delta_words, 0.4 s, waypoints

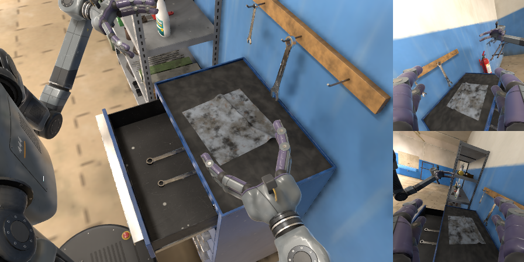R 106 557 389, -30 7 95, 91 -28 31, 151, tips 22 -87 176, 22 87 176, -22 87 176, -22 -87 176. L -186 560 866, 90 7 -43, -42 39 -82, 151, tips 22 88 176, 22 -88 176, -22 -88 176, -22 88 176. Camera 1091, 0 79 62, 100 0 0

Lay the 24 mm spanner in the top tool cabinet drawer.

R right 0 L right 17 down 7 near 2 tipnear 1 ccw 2 tipleft 1 close 14t500488500i500512500m500512500r500488500
